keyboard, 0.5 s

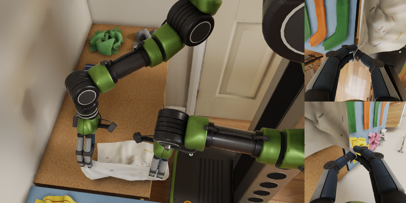R -219 811 349, -10 67 -74, -9 -74 -66, 0, tips 0 -7 145, 12 4 148, -12 1 147. L -12 812 319, -21 92 -33, 13 36 92, 0, tips 0 3 146, 12 -5 147, -12 -5 147. Base. Camera 1697, -2 82 57, 100 3 0

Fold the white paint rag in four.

R> a3 f3 w3 L> a4 f3 w4 i1
